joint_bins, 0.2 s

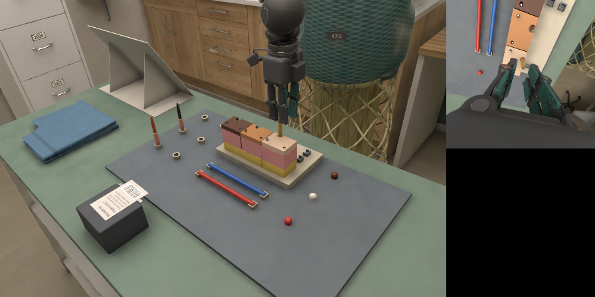R joints 145 8 30 113 -33 -43 -26, 647 -24 193, 0 1 -100, -96 30 0, 25. Torso joints 647. Base. Camera 1342 215 618, -70 -42 -58, -45 89 -10

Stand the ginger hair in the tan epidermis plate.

131 139 123 131 122 124 123 66 128 128 128 128
